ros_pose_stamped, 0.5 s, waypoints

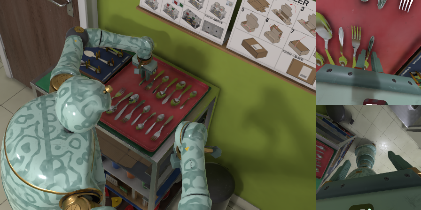R 386 -142 1151, 0 0 -100, 0 -100 0, 110. L 446 551 900, 9 9 -99, -65 76 1, 18. Base. Camera 74 -727 2225, 22 62 -75, 96 -26 7
right_pose: {position: {x: 0.3864, y: -0.1415, z: 1.1513}, orientation: {x: 1.000, y: 0.000, z: -0.001, w: 0.000}}
right_gripper: {position: 0.1100}
left_pose: {position: {x: 0.4458, y: 0.5514, z: 0.9003}, orientation: {x: -0.348, y: 0.935, z: 0.027, w: 0.058}}
left_gripper: {position: 0.0176}
base: {forward: 0.0000, left: 0.0000, turn_left: 0.000}

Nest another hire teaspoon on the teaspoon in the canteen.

right_pose: {position: {x: 0.3865, y: -0.1416, z: 1.1514}, orientation: {x: 1.000, y: 0.000, z: 0.000, w: 0.000}}
left_pose: {position: {x: 0.4456, y: 0.5518, z: 0.8899}, orientation: {x: -0.345, y: 0.937, z: 0.024, w: 0.056}}
left_gripper: {position: 0.0066}
base: {forward: 0.0002, left: 0.0002, turn_left: 0.000}
